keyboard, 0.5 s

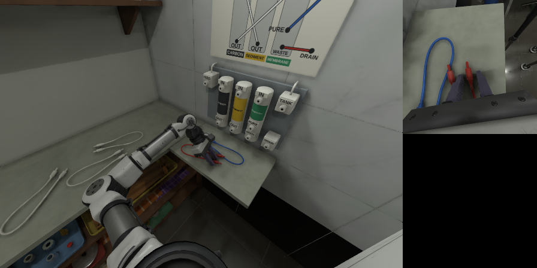R 56 539 434, 53 82 -23, -42 1 -91, 30. Base. Head -19 41. Camera 555, 0 66 75, 100 0 0

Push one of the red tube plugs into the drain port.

> d3 s1
